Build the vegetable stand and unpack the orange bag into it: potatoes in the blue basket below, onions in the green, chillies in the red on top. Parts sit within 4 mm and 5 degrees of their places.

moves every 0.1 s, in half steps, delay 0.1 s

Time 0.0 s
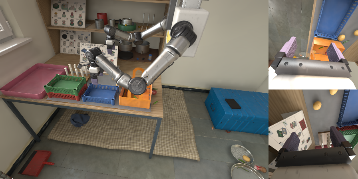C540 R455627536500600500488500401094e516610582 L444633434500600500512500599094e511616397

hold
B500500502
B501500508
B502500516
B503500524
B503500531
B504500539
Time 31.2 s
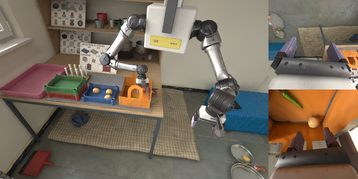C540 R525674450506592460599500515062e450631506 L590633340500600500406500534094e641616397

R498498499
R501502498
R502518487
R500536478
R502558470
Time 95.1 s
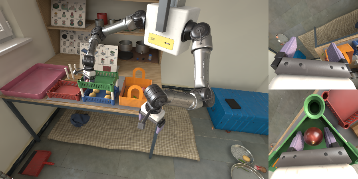C540 R418659457486598485427500568061e430591543 L525633344500600500428500569094e595616375

R503480504
R507454508501498498500
R509428509508500493500
R509416509516500486500
R508420506521500481500
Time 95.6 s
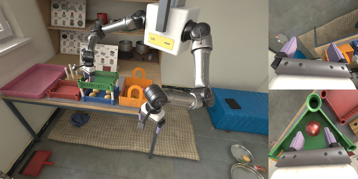C540 R420646459490599490427500568061e428585544 L525633344500600500428500569094e595616375

R504436504522500479500
R503464504513500487500
hold
R502500501
hold
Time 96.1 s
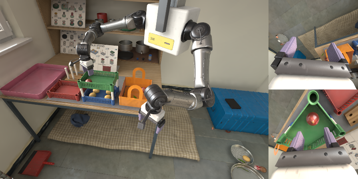C540 R421637460500600500427500568061e427582541 L525633344500600500428500569094e595616375

hold
hold
B499502504
B495507515
B489515531
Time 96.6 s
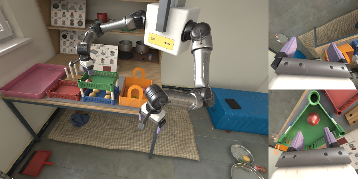C540 R422637458500600500426500567061e427582539 L528633343500600500426500568094e598616375

B483523548
B480530560
B479536568
B479538572
B481538571
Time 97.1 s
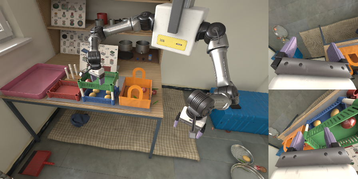C540 R452637425500600499413500549061e439582505 L581633336500600500414500550094e642616382

B485536565
B489531555
R496498500500500500500 B493523542
R495498502 B496514526
hold
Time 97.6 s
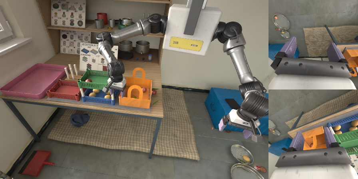C540 R483637400500600500405500533061e455582477 L625633336500600500406500534094e676616392

R495498502
hold
hold
hold
hold
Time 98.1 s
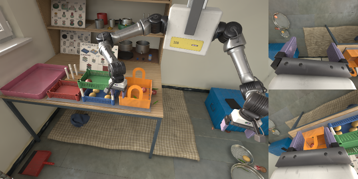C540 R482637400500600500405500533061e455582477 L625633336500600500406500534094e676616392

hold
R510494521500502500515
R525486544503504499500
R538478571503508499500
R546474586505512498500
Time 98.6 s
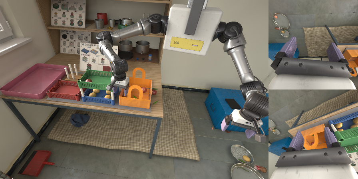C540 R487634408500600501406500535073e453581482 L625633336500600500406500534094e676616392

R552472596506514496500
R555474599506516496500
R557486600506518496500
R558502603509518496500
R557522600509520496500
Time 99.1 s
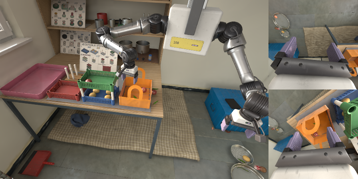C540 R503630436504600506413500550076e451577496 L625633336500600500406500534094e676616392

R553540594507520495500
R550560588507520495500
R547572580507520495500
R544580573507520495500
R540584572507518495500
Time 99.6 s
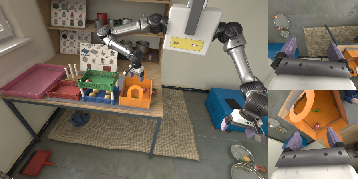C540 R514645456509599511423500564076e452582506 L625633336500600500406500534094e676616392

R538586571505518494500
R539584569504516496500e511530519
R536578565504514496500
R534572557504512496500 L500500500
R528558547502508496500
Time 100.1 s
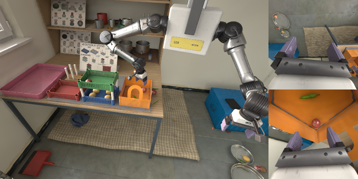C540 R524667473515598514433500574076e455591511 L625633336500600500406500534094e676616393

R520542535501504498500
R511522519500502500500
hold
R500500500 L500500500
hold
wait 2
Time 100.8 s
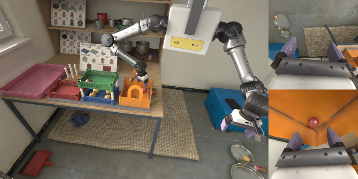C540 R527673478516598514434500575076e457594512 L625633336500600500406500534094e676616393

hold
R499500497
hold
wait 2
R504526504
R509554509
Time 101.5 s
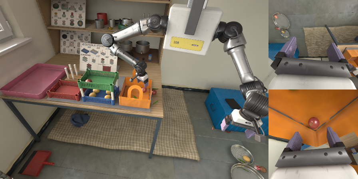C540 R527674478516598513434500575076e457595512 L625633336500600500406500534094e676616393

R513574513
R514576512
R512570511
R511560510
R508546506
